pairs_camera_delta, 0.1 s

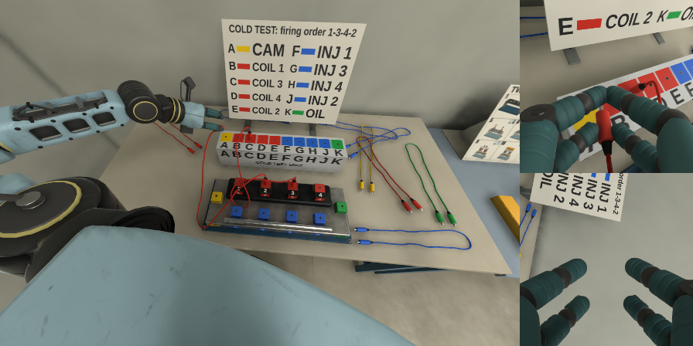R 454 -112 251, -33 -67 66, -16 -65 -74, 30, tips 19 -23 131, 19 23 131, -19 23 131, -19 -23 131. L -131 -161 551, 56 -5 83, 81 24 -54, 0, tips 19 5 130, 19 -6 130, -19 -14 131, -19 11 130. Base. Head 25 58. Camera 1392, 0 -53 -85

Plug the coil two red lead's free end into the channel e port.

R: position x=+0 y=+0 z=+0 grip=-1 thumb thumb_x=+0 thumb_y=+0 thumb_z=-1 index index_x=+0 index_y=+0 index_z=+0 middle middle_x=+0 middle_y=+0 middle_z=+0 ring ring_x=+0 ring_y=+0 ring_z=+0 | L: position x=+31 y=-17 z=-17 rotation rx=-10.6 ry=-3.0 rz=-2.8 thumb thumb_x=+0 thumb_y=-9 thumb_z=-4 index index_x=+0 index_y=+15 index_z=-8 middle middle_x=+0 middle_y=+19 middle_z=-9 ring ring_x=+0 ring_y=-18 ring_z=-8 | base forward=+0 left=+0 turn_left=+0.0
